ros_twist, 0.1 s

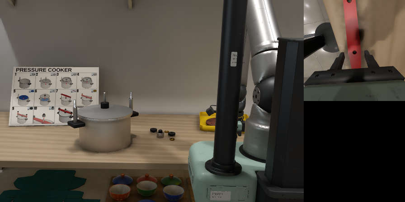R 346 32 35, 0 0 -100, 100 -8 0, 58. Base. Camera -830 323 498, 97 1 -23, 1 -100 2

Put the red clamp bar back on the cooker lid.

twist: {linear: {x: 0.000, y: 0.000, z: 0.000}, angular: {x: 0.00, y: 0.00, z: 0.00}}
gripper: {position: 0.058}
cmd_vel: {linear: {x: 0.000, y: 0.000}, angular: {z: 0.00}}
